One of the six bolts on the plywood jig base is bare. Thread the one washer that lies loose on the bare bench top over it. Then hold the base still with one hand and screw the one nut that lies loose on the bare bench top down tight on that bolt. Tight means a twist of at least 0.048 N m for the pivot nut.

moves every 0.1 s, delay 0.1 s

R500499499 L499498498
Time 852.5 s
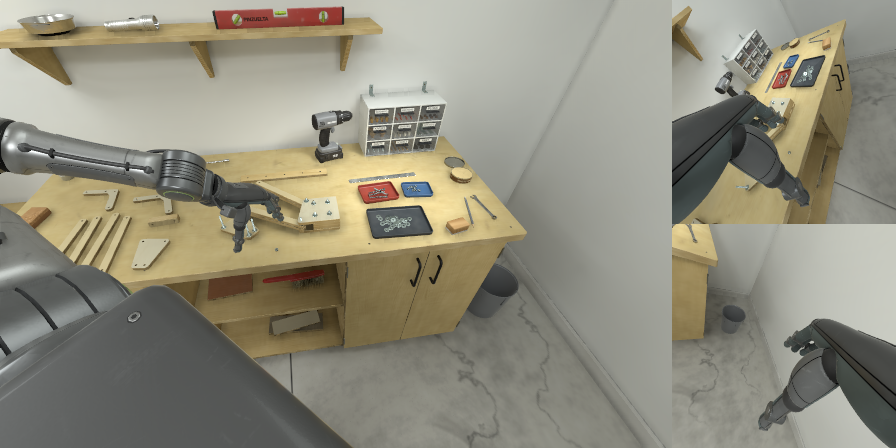C544 R697644281500600500559500581114t518487647i525624648m505625649r485625645l467623622e645620189 L455631375500600500441500419114t518513647i525376648m505376649r485375645l467377622e364543329

R500501499 L499500498e500505500
R500507499e500508502 L499506498e500510500
R499515499e500516502 L498514498e500518500
R499523499e499523502 L499522499e497533498
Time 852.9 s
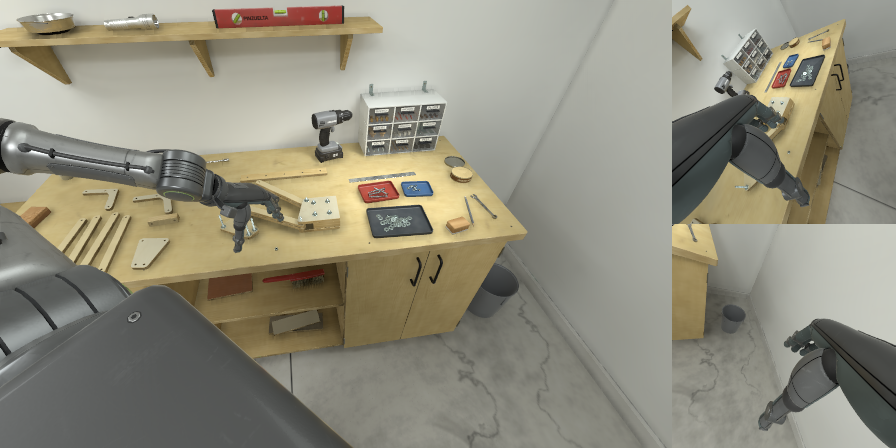C544 R697644281500600500559500581114t518487647i525624648m505625649r485625645l467623622e645619189 L455631375500600500441500419114t518513647i525376648m505376649r485375645l467377622e364543329

R499529499e498528502 L499529499e495548496
R500530499e498529502 L499530499e496547496
R500529499e499529502 L498529498e497542497
R500526499e499527502 L499525498e499534499
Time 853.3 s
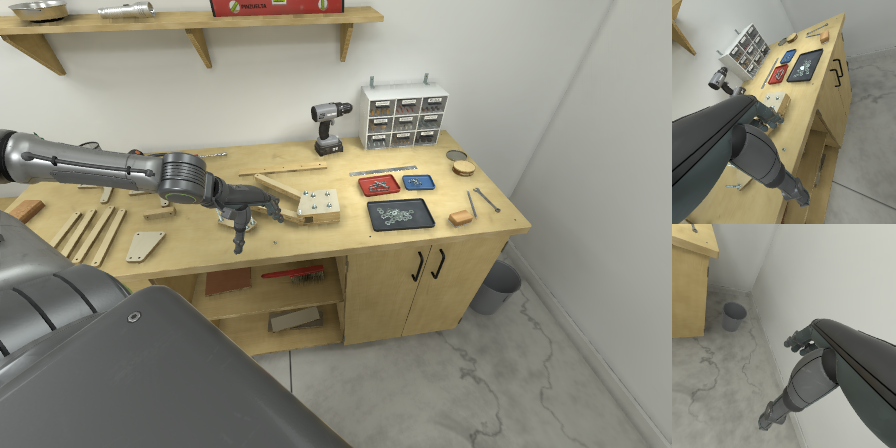C544 R697645281500600500559500581114t518487647i525624648m505625649r485625645l467623622e645619189 L455633375500600499441500419114t518513647i525376648m505376649r485375645l467377622e363547328

R500525498e500526502 L499523498e500529500
R500523498e500525502 L500522498e500525501
R500524499e500526502 L499523499e500527500
R499524499e500526502 L499524499e500528500
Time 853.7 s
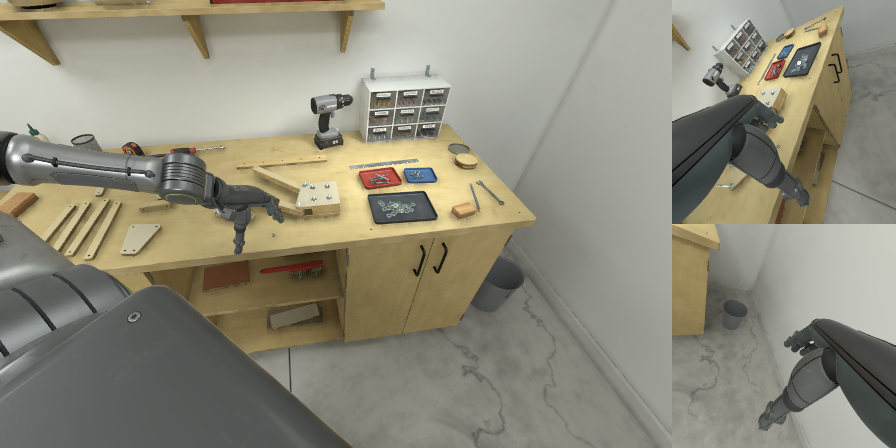C544 R697645281500600500559500581114t518487647i525624648m505625649r485625645l467623622e645620189 L455633375500600500441500419114t518513647i525376648m505376649r485375645l467377622e363548327

R499524499e500526502 L499523499e500525501
R499520499e502524502 L499519499e504511504
R500513499e502517502 L499512498e505501504
hold
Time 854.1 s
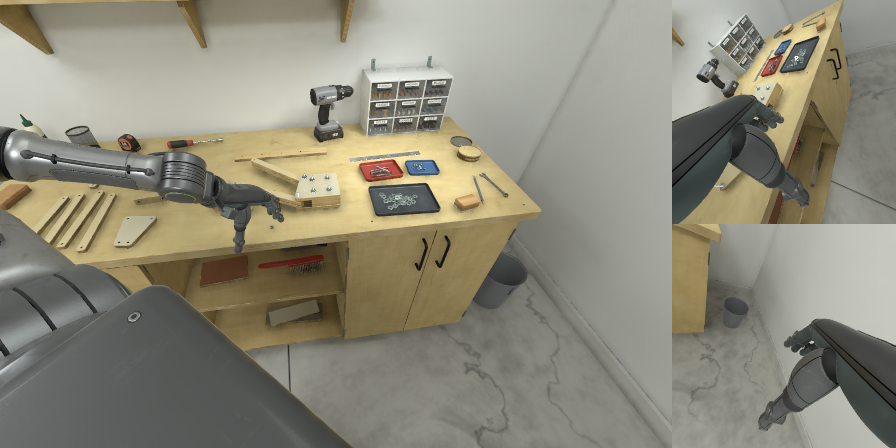C544 R697644281500600500559500581114t518487647i525624648m505625649r485625645l467623622e645620189 L455632375500600500441500419114t518513647i525376648m505376649r485375645l467377622e363546328

hold
hold
hold
hold
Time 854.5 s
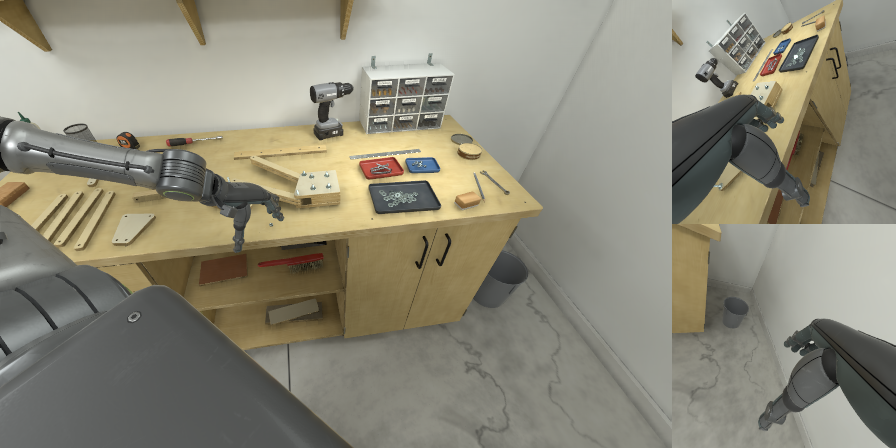C544 R697644281500600500559500581114t518487647i525624648m505625649r485625645l467623622e645620189 L455631375500600500441500419114t518513647i525376648m505376649r485375645l467377622e364543329

hold
hold
Li499500500m500508500r500502500
Li497500500m500531494r500523500l501509504
Li494500500m501559471r501561484l504542506
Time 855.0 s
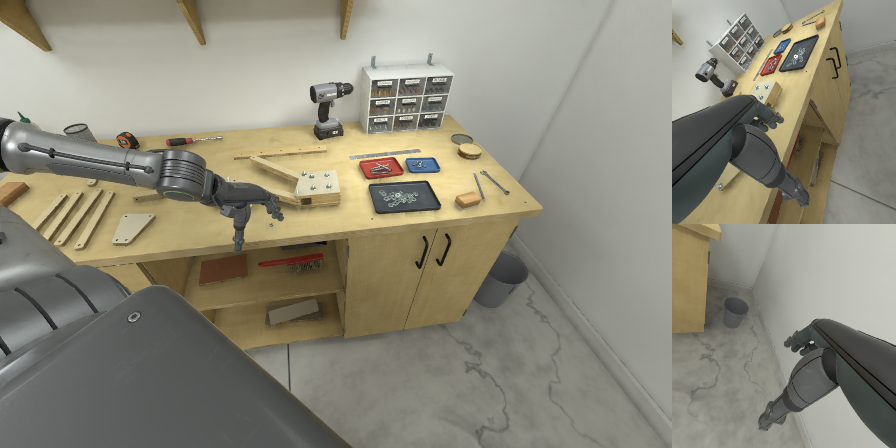C544 R697644281500600500559500581114t518487647i525624648m505625649r485625645l467623622e645620189 L455631375500600500441500419114t518513647i524376648m505381649r485377645l467377623e364543329

Li494500500m502560446r503572448l508571483
Lm502535454r503547438l507562453
Lm501511475r501514455l504530446
Lm501503492r501500483l501504467
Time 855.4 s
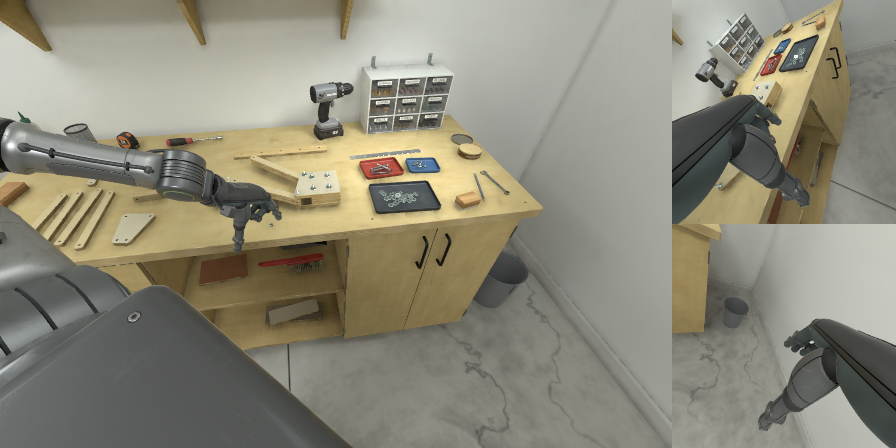C544 R697644281500600500559500581114t518487647i525624648m505625649r485625645l467623622e645620189 L455631375500600500441500419083t518513647i518377648m507447596r488453588l474454593e364543329

Lm500501493r500499496l500499491
L499498500t500499500i500507501m500500495r500500498l500499496
L497497509500498500500t500496501i500510501r500500499
L495496522500496500500t500492501i500511501
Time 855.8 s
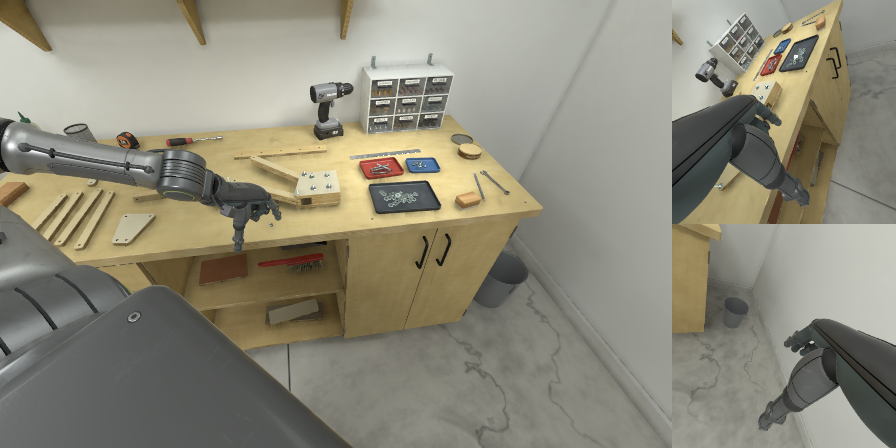C544 R697644281500600500559500581114t518487647i525624648m505625649r485625645l467623622e645620189 L455631375500600500441500419080t518512647i518381649m507448589r488452579l474453572e364543329

L493494540501493500500t500490501i500510501
L491493554501490500500t500489500i500510500
L490493563501488500500t500490500i500511499
L489494565500488500500t500490500i500511493
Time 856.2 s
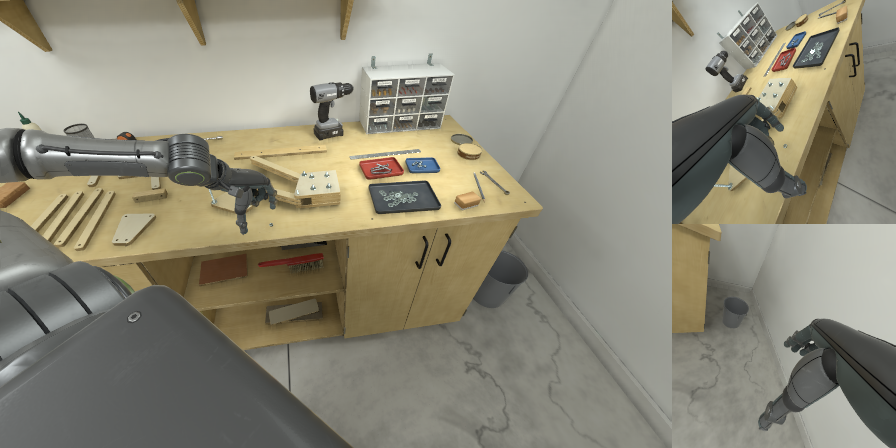C544 R697644281500600500559500581114t518487647i525624648m505625649r485625645l467623622e645620190 L453629390500600500449500414060t518499648i518395649m507448589r488452579l474453571e364553330

L487495566500489500500t500491499i500510487
L484496566501489500500t500490493i501509483
L482497566501489500500t500489486i502508487
L481498565501489500500t501489482i502509494
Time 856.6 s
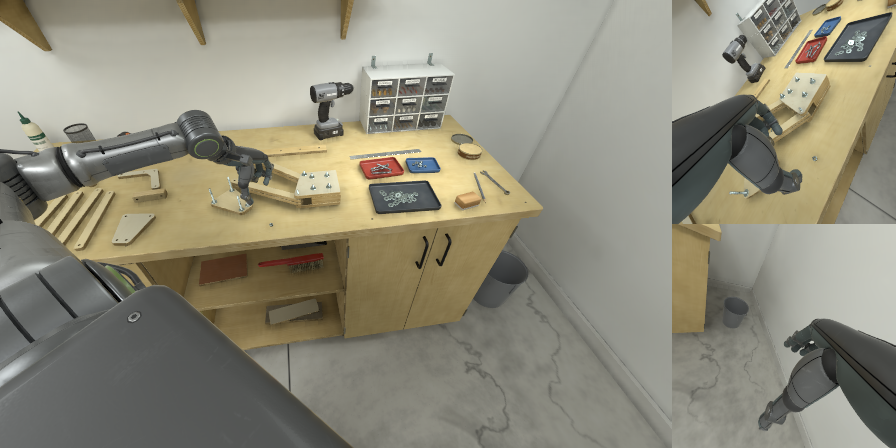C544 R697644281500600500559500581114t518487647i525624648m505625649r485625645l467623622e645620189 L448628413500600499461499408039t519486644i519410633m507448589r488452579l474453571e369571334

L481499565501490501500t501492487i501506499
L480499565502490501500t501492493i500504500
L481500561502490501500t501491498i500504500
L483500555501491501500t499499502i500504499m500500499r500500499
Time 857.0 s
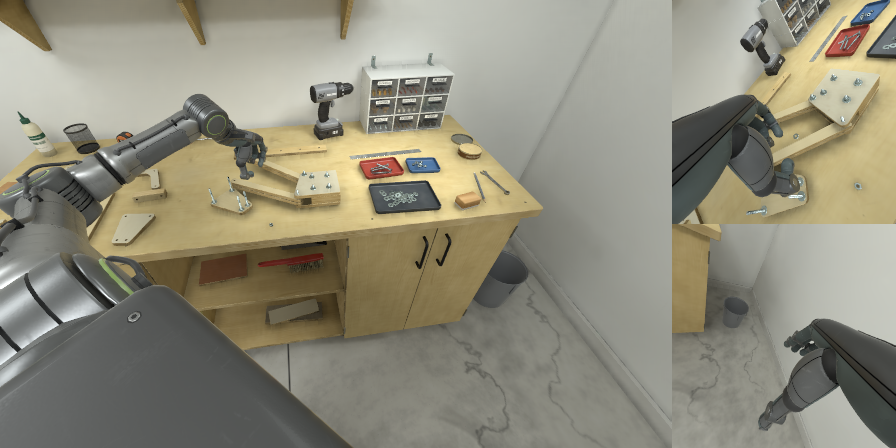C544 R697644281500600500559500581114t518487647i525624648m505625649r485625645l467623622e645620189 L442628436501600499472499404024t520474628i520417630m507448589r488452579l474453571e380584343

L487499543501493501500t499505500i500501500m501500500r500501500
L490498532501495501500t500503499i500501500r500500501
L493498518502496501500t501497498m500500501r500500501
L496498508502498501500
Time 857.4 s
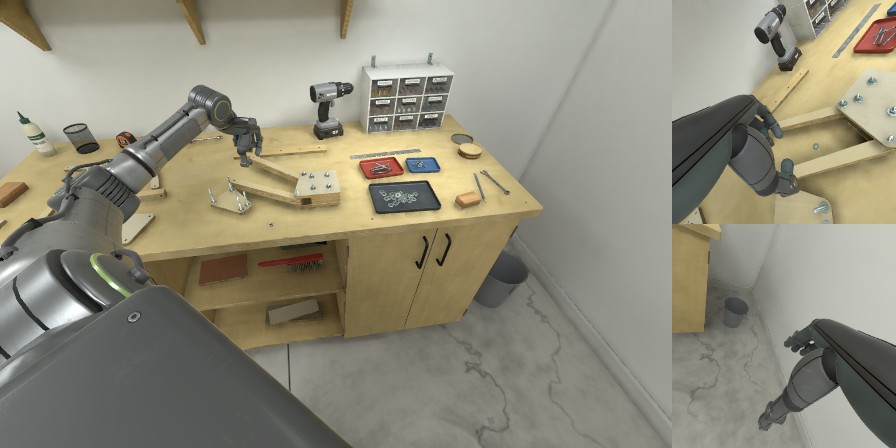C544 R697644281500600500559500581114t518487647i525624648m505625649r485625645l467623622e645620189 L437628451501600498479499402023t519475628i520420629m508448588r488452579l474453571e392588351

Lt501495500
Lt500497500i501504499m500500499r500500499
Lt500492498i501508497m500500496r500500496l501500497
Lt500499500i500499500m500500499r500500499l501500500
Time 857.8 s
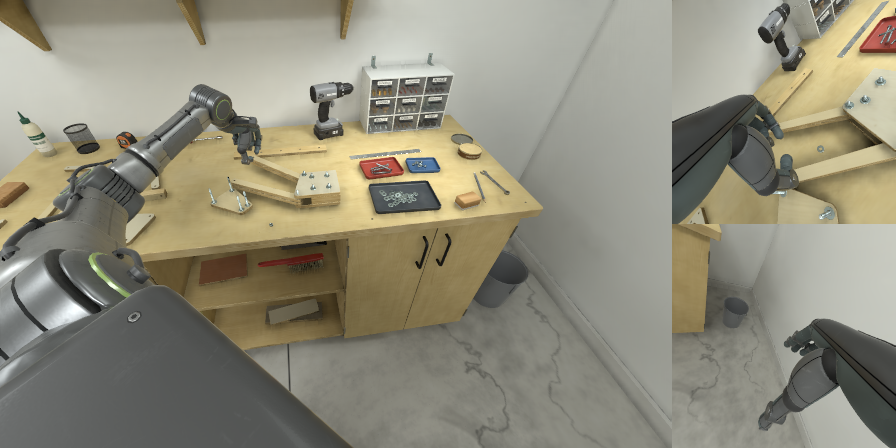C544 R697644281500600500559500581114t518487647i525624648m505625649r485625645l467623622e645620189 L437628453500600500481500402016t520469628i521422629m507448588r488452579l474453571e393589352

Lm500500501r500500501
hold
L499497497
hold
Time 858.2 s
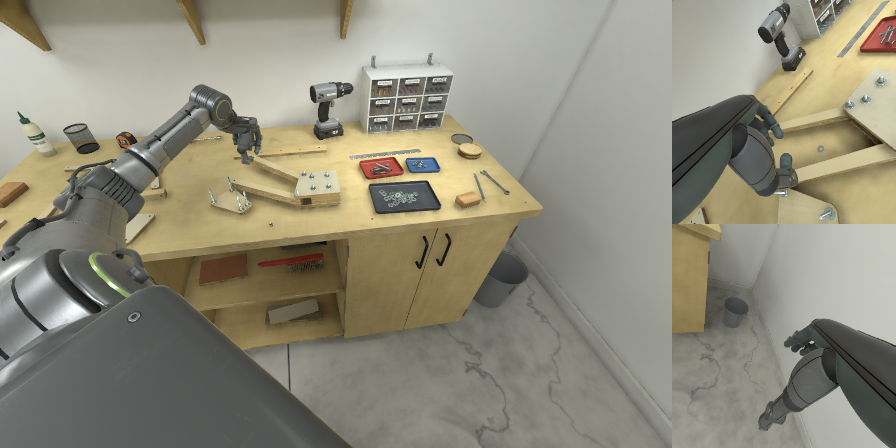C544 R697644281500600500559500581114t518487647i525624648m505625649r485625645l467623622e645620189 L437628453500600500481500402016t520468628i521420629m507448588r488452579l475453571e393589352

hold
hold
L509498497500506500500t500499500i500501500
L519499496500512500500t500498500
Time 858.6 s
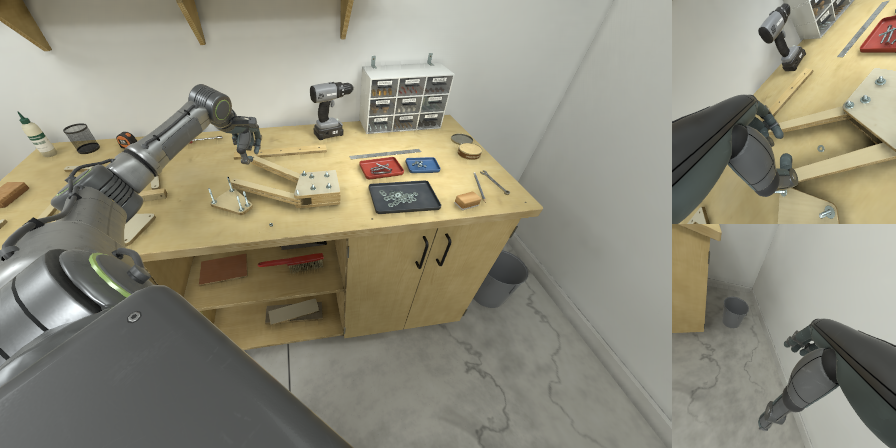C544 R697644281500600500559500581114t518487647i525624648m505625649r485625645l467623622e645620189 L437628452500600500480500402016t520468628i521420629m507448588r488452579l475453571e393589351

L532500494500521500500t500496499i500503499m500500499r500500499l500500499
L542500492500528500500t500499500i500501500m500500501r500499500l500501500
L548501490500533500500m500500501r500499500
L551500490500534500500t501496499i501505499m500500499r500500499l500500499
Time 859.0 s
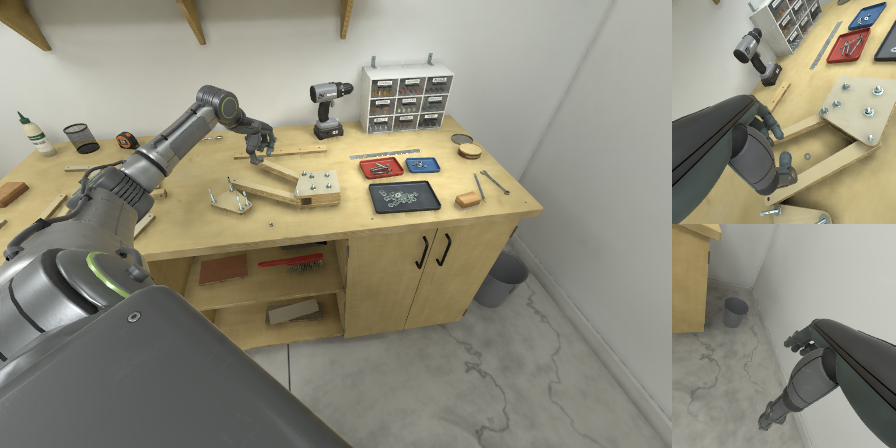C544 R697644281500600500559500581114t518487647i525624648m505625649r485625645l467623622e645620189 L448628451500600500456500410013t520466627i521422629m507448588r488452578l475454571e397591353

L551500490500535499500t500500501i500501500m499500500r500501500l500499500
L550500490500534499500t500499500i500501500m500500501
L550502490500534499500t500496499i500504499m500500498r500500498l501500499
L549504490500534500500t500501500i500500501m500500501r500499500l500500501
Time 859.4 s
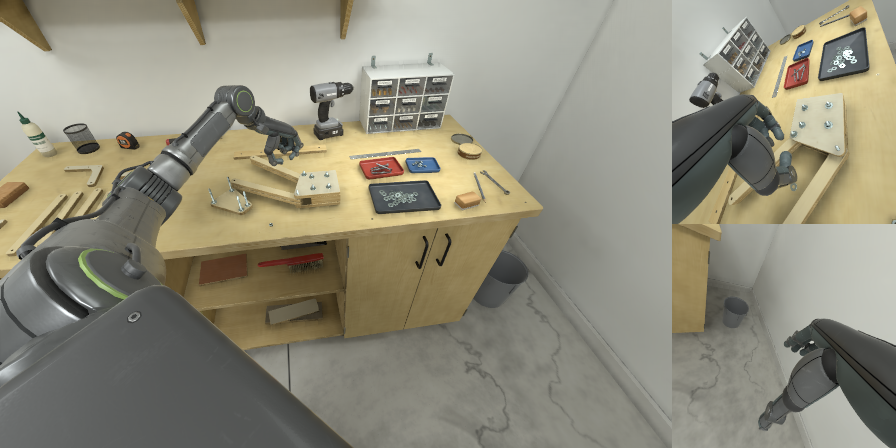C544 R697644281500600500559500581114t518487647i525624648m505625649r485625645l467623622e645620189 L465629448500600500423500436010t521464628i521424629m507448588r488453578l474453570e407594358

L546507490500535500500t500498499i500503499m500500499r500499499l500500499
L543509491500535500500t500502501i500498501m500500502r500500502l500500501
L540512491500535500500
L538513492500534500500
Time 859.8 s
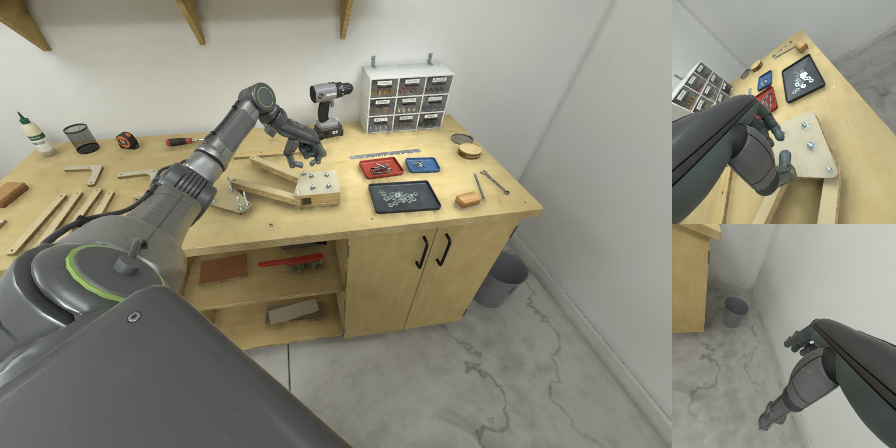C544 R696644281500600500559500581114t518487647i525624648m505625649r485625645l467623622e645620189 L481632445500600500404500473009t521463627i521425629m507449588r489452578l474453570e423596364

L535513492500532500500
L532511492500528500500
L525509493500522500500
L518506494500516500500
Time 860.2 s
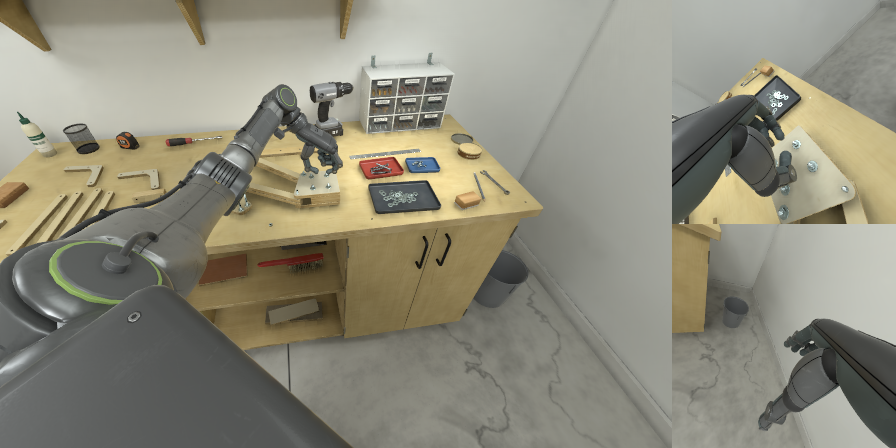C544 R696644281500600500559500581114t518487647i525624648m505625649r485625645l467623622e645620188 L493637443500600500400500510010t521464628i521424630m507449589r489452579l475453571e441593370

L510503496500510500500
hold
hold
hold
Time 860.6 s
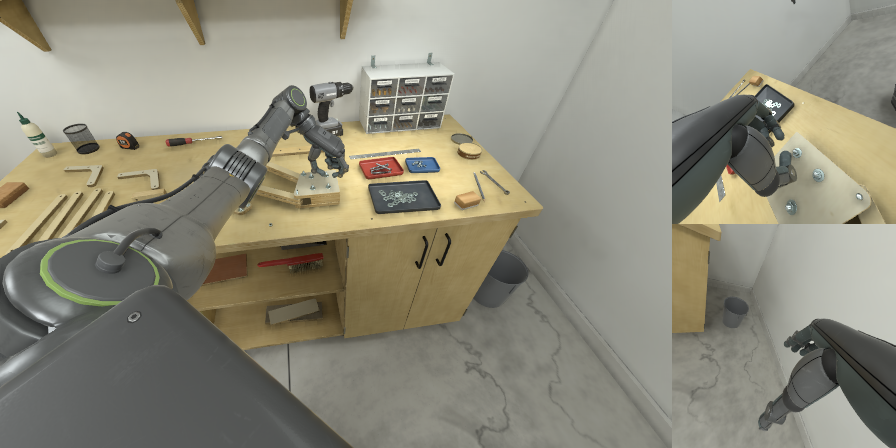C544 R696644281500600500559500581114t518487647i525624648m505625649r485625645l467623622e645620188 L497638442500600500402500521010t521464628i521424630m507449589r489452579l475453571e450589372

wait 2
L499503498
L499508498
L499514498
L500517499
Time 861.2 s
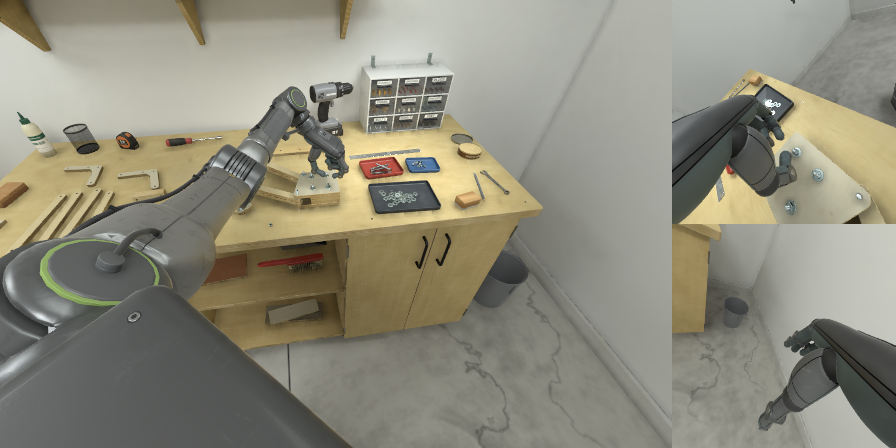C544 R696644281500600500559500581114t518487647i525624648m505625649r485625645l467623622e645620189 L497640442500600500402500521010t521464628i521424630m507449589r489452579l475453571e450590372

L500517499501499500500
L500515498
L499511497
L499506498
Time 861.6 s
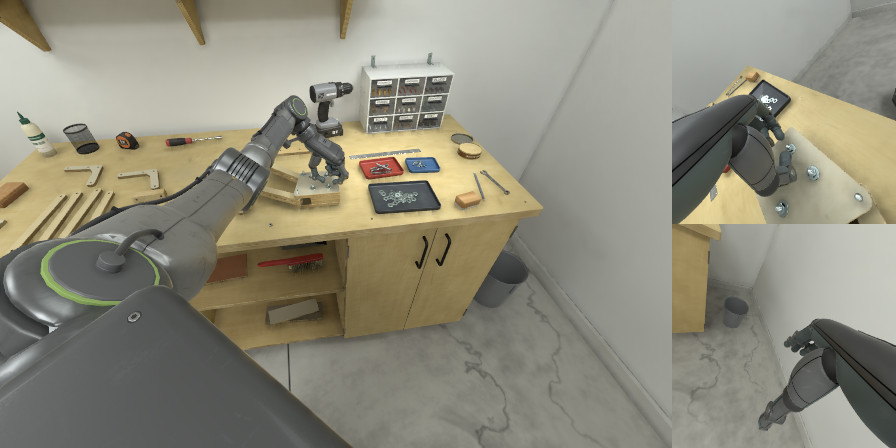C544 R696644281500600500559500581114t518487647i525624648m505625649r485625645l467623622e645620188 L497646442500600500402500521010t521464628i521424630m507449589r489452579l475453571e451591371

hold
L500500498
L500499498
hold
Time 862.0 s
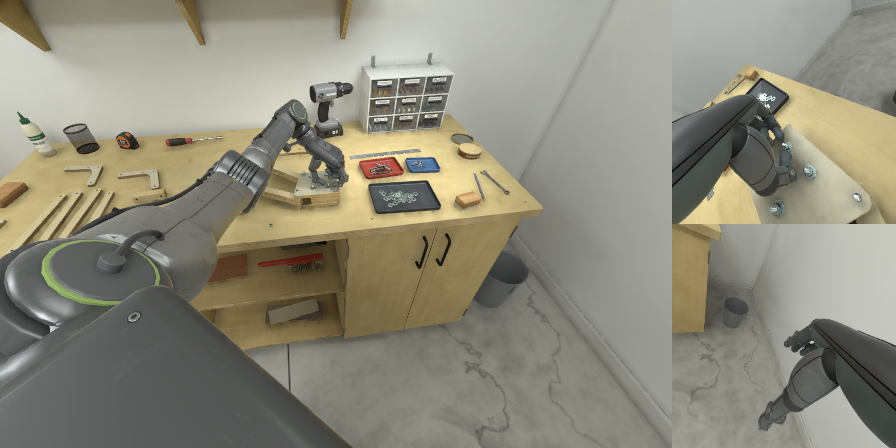C544 R696644281500600500559500581114t518487647i525624648m505625649r485625645l467623622e645620188 L497648442500600500402500520010t521464628i521424630m507449589r489452579l475453571e452592371

hold
Lt500496500i500504500
Lt500495500i500505500
Li500505500
Li501505500
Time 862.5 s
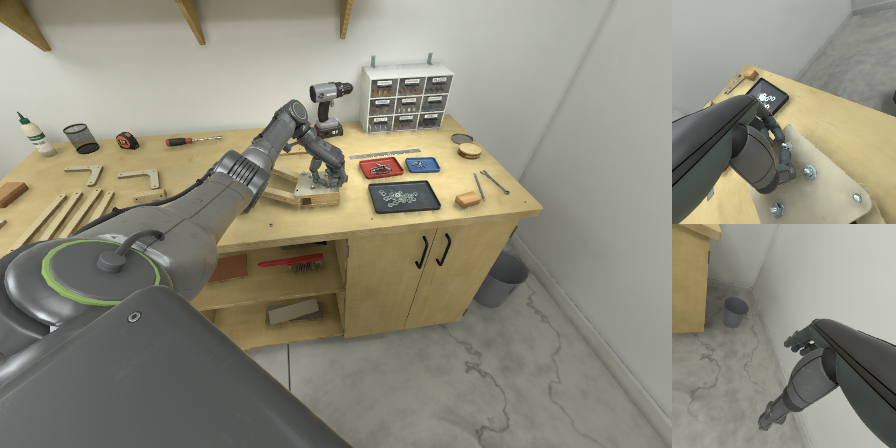C544 R696644281500600500559500581114t518487647i525624648m505625649r485625645l467623622e645620188 L497648442500600500402500520004t521460628i521428630m507449589r489452579l475453571e452592371

Li501505500
Lt500498500i501505500
Lt500497500i500505500
Lt500496500i500503500
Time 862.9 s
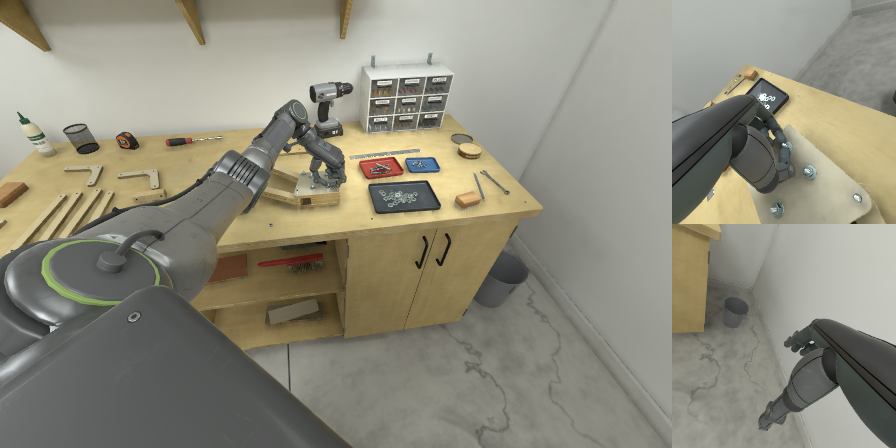C544 R696644281500600500559500581114t518487647i525624648m505625649r485625645l467623622e645620188 L497648442500600500402500520000t521458628i522433630m507449589r489452579l475453571e452592371

Lt500499499i500502498r500500499
Lt501497498i501504497m500500498r500500498l500500498
Lm500500496r500500496l501500497
Li501505498
Lt500496498m500500496r500500497l501499497
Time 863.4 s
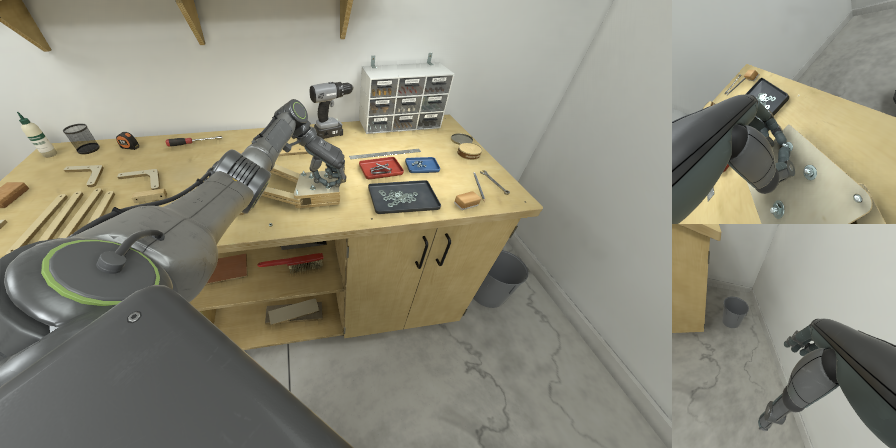C544 R696644281500600500559500581114t518487647i525624648m505625649r485625645l467623622e645620189 L497648442500600500402500520000t521457628i522434630m507448587r489452577l475453569e452592371

Lt500495498m500500496r500499497
Li501506498m500500496r500500497l500500497
Lt501494497i501506497m500500496r499499497l500500497
hold
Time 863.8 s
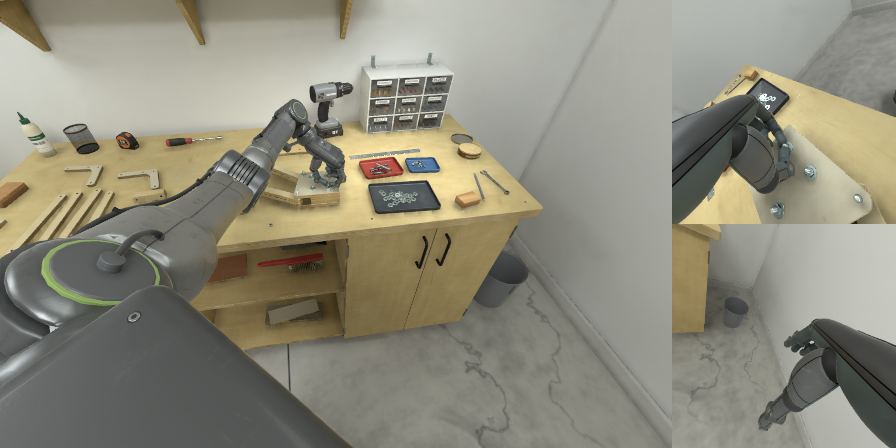C544 R696644281500600500559500581114t518487647i525624648m505625649r485625645l467623622e645620189 L497648442500600500402500520000t521458628i522434630m508448581r489452573l475452566e452592371

Lt501493497i501507496m500499497r500499497l500499498
hold
L502500496t501492497i501508496m500499497r500499497l500499498
L506500495
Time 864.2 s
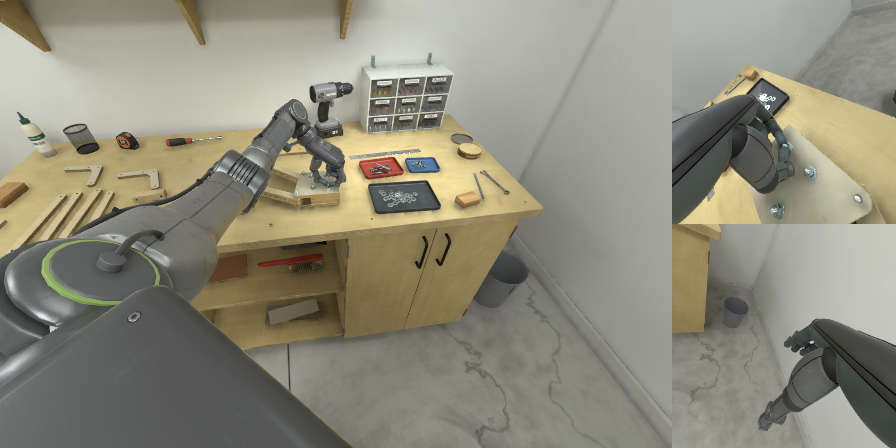C544 R696644281500600500559500581114t518487647i525624648m505625649r485625645l467623622e645620189 L497647442500600500402500520000t520458628i522434630m508447577r489451569l474452563e452592371

L512500492
L517500490500501499500t501492496m500499499r499498499l500499499
L521500488
L522500488
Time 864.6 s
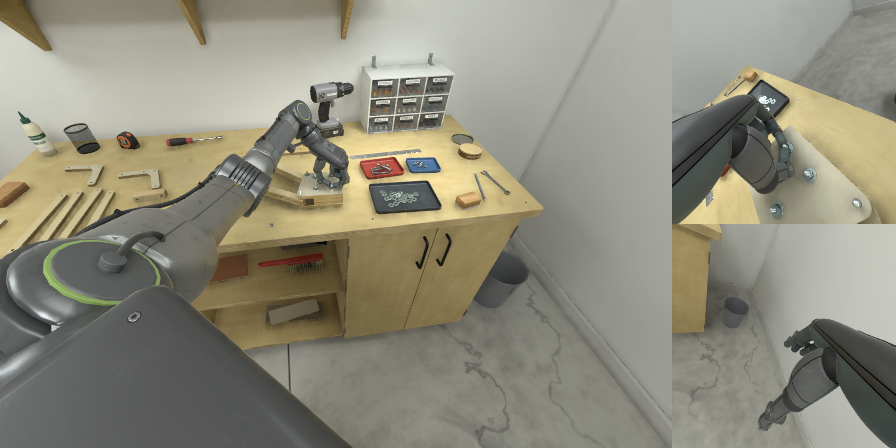C544 R696644281500600500559500581114t518487647i525624648m505625649r485625645l467623622e645620189 L501647440500600500402500521000t520458628i522435630m508447575r488450567l474450561e452594370

R500499499 L522500487500501500500
L521500487
L520500486
L519500485500501500500
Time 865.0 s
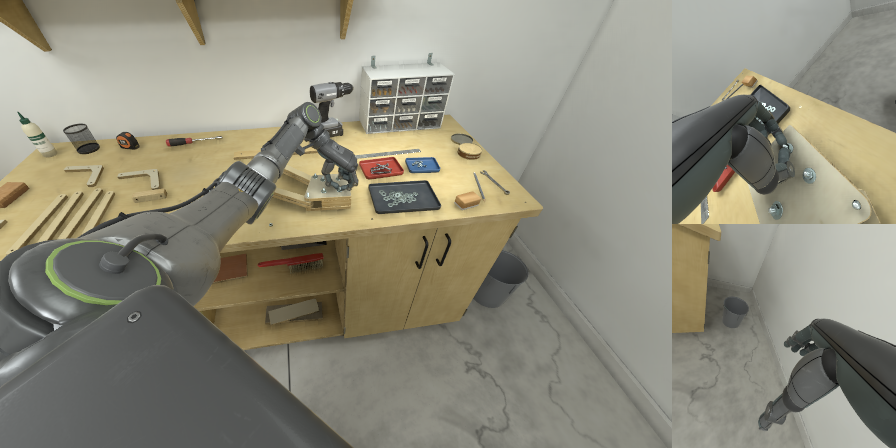C544 R696644281500600500559500581114t518487647i525624648m505625649r485625645l467623622e645620189 L508647437500600501402500522000t520459628i522436630m508446575r488449567l474450561e454598369

L519500484
L518500482500502499500
L517500482500503499500
L515500481500503499500
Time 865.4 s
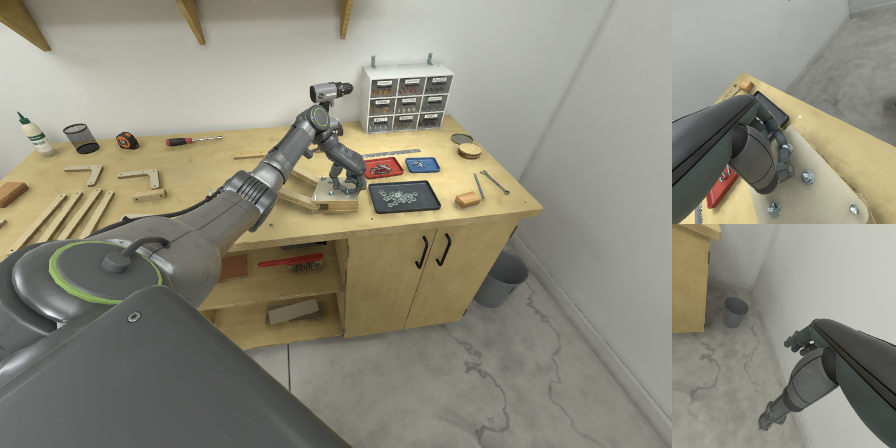C544 R696644281500600500559500581114t518487647i525624648m505625649r485625645l467623622e645620189 L514647432500600501403500523000t520459628i522436630m508446575r488449567l474450561e455602367

L514500480500503500500
L513500479499503500500
L513500479499503500500
L513500479499503499500
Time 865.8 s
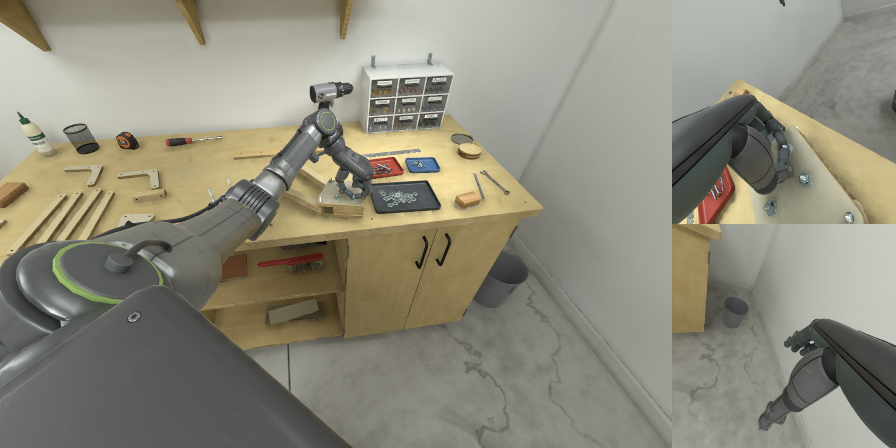C544 R696644281500600500559500581114t518487647i525624648m505625649r485625645l467623622e645620189 L518647426500600501404499527000t519459628i522436630m508446575r488449567l474450561e455606364

L513500479500503499500
L512500479500503500500
L511500480500502500500
L510500482500502500500
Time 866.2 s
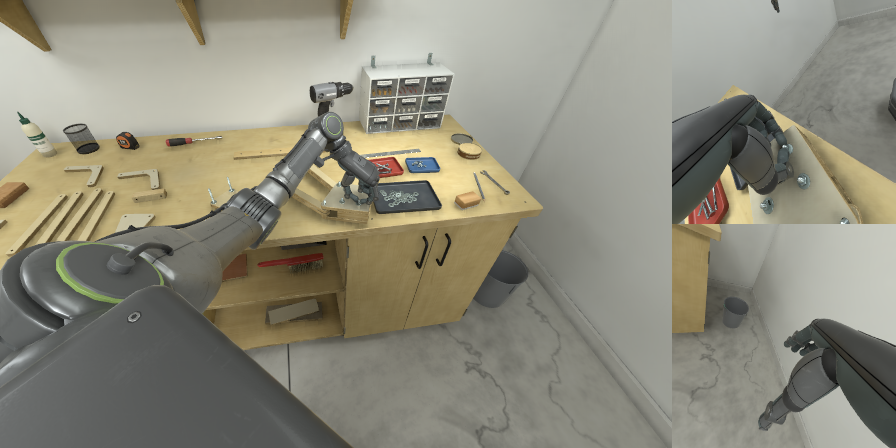C544 R696644281500600500559500581114t518487647i525624648m505625649r485625645l467623622e645620189 L522647420500600501405499530000t519459628i522436630m508446575r488449567l474450561e456610362

L508500485t504491496i501505497r500500499
L507500488499502499500
hold
hold
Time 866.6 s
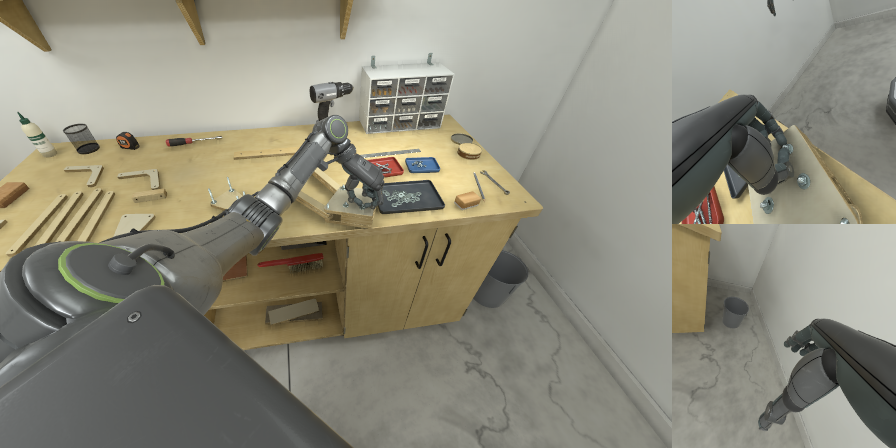C544 R696644281500600500559500581114t518487647i525624648m505625649r485625645l467623622e645620189 L524647415500600500405500532000t519459628i522436630m508446575r488449567l474450561e456613360

L501500497500500500500
hold
hold
hold
L501500496500498500500t504488494i502507496
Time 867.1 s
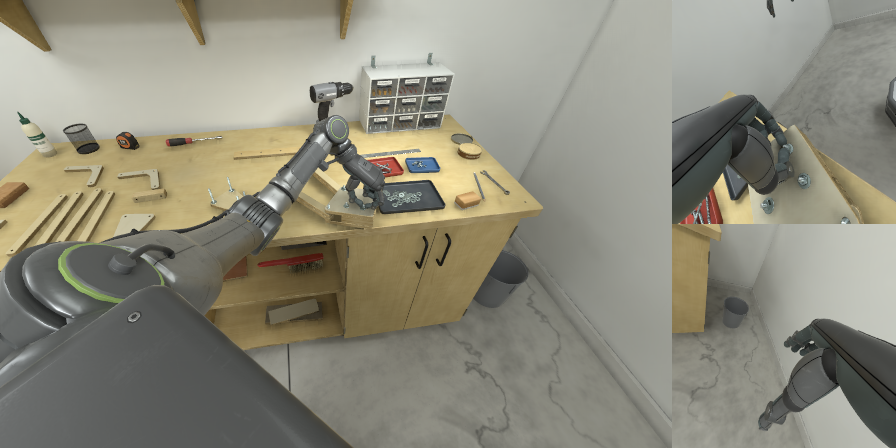C544 R696644281500600500559500581114t518487647i525624648m505625649r485625645l467623622e645620189 L525647415500600500405500532000t519459628i522436630m508446575r488449567l474450561e457613360

L501500495500496500500t504487494i502508496
L501500493500494500500
L501500492500492499500
L500500491500490499500
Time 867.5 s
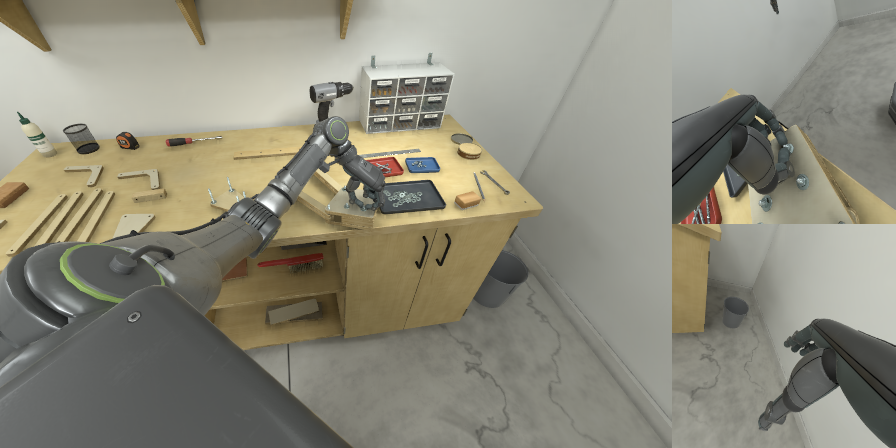C544 R696644281500600500559500581114t518487647i525624648m505625649r485625645l467623622e645620189 L525647414499600500404499528000t520458628i523436630m508446575r488449567l474450561e456614359

L500500490500490499500
L500500491500492500500
L500501493500494500500
R500499499
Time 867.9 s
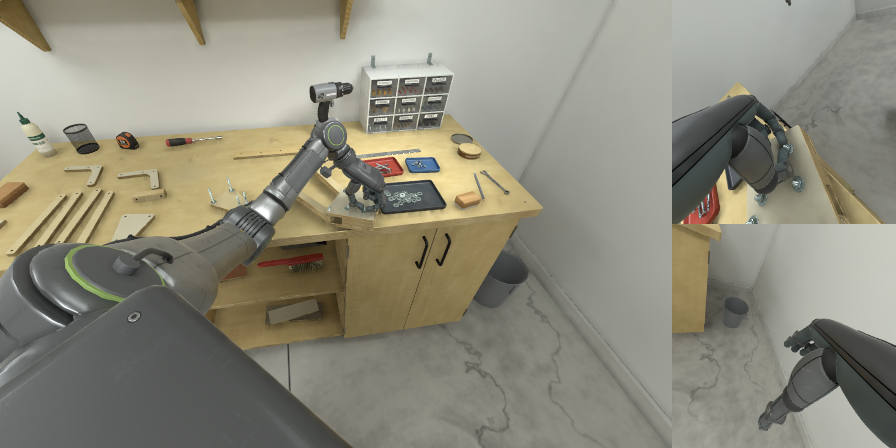C544 R696644281500600500559500581114t518487647i525624648m505625649r485625645l467623622e645620189 L525647412500600500402500518000t519458628i523435630m508446575r488449567l474450561e452618357

hold
hold
R499499499
hold
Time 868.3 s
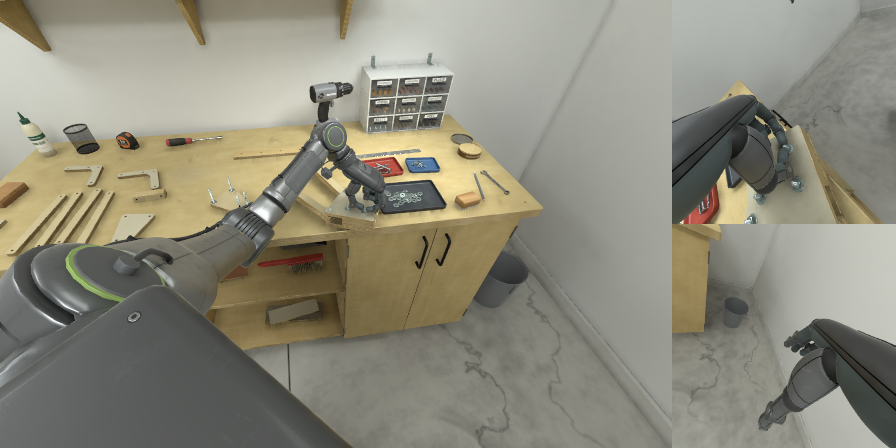C544 R696644281500600500559500581114t518487647i525624648m505625649r485625645l467623622e645620189 L525647411500600500401500516000t518458628i523435630m508446575r488449567l474450561e452618356

Lt506487493
Lt504492496i500505497
Lt501499500i500501500
Lt500501500i500499500
hold
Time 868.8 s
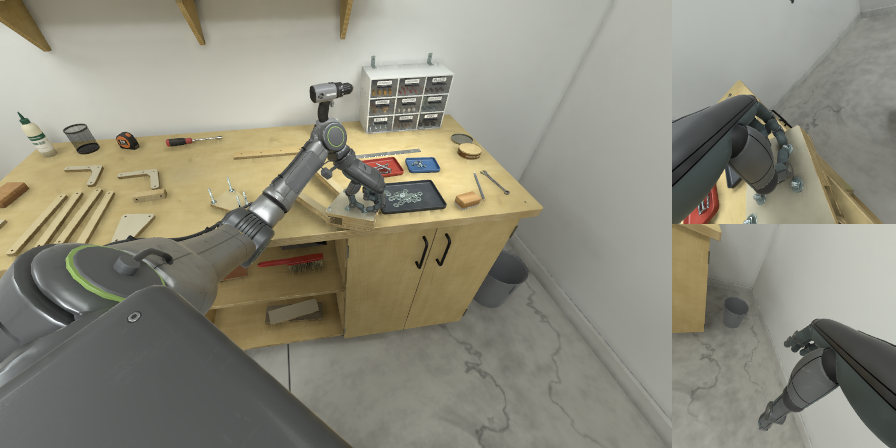C544 R696644281500600500559500581114t518487647i525624648m505625649r485625645l467623622e645620189 L525647411500600500401500516000t518459628i523435630m508446575r488449567l474450561e452618356

Lt500501500i500498500
Lt500502500i500498500
Lt500505500i500496500
Lt502508500i499491500m500501505r500503503l500500503
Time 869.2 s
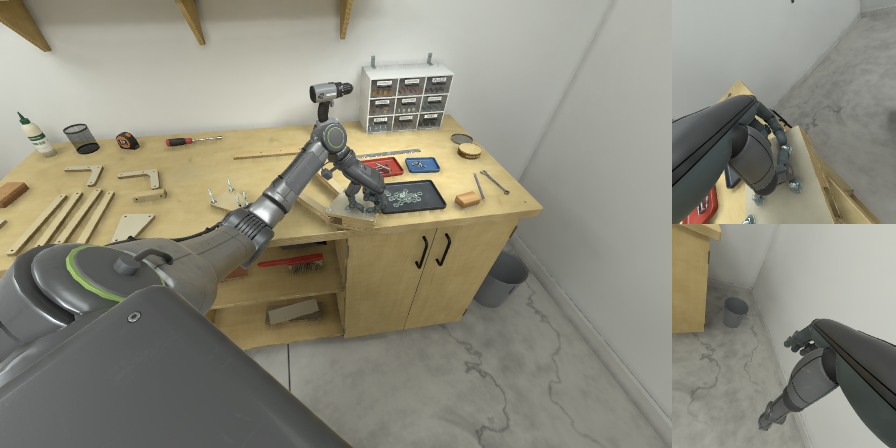C544 R696644281500600500559500581114t518487647i525624648m505625649r485625645l467623622e645620189 L525648411500600500401500516003t518461628i523433630m508446575r488449567l474450561e451619356

Lt502510501i498489500m500502509r500502507l501502506
Lt502509501i498490500m500502509r500502507l501504505
Lt501507501i498495500m500500507r500500503l501502505
Lt501505500m500500505r500500502l500500502
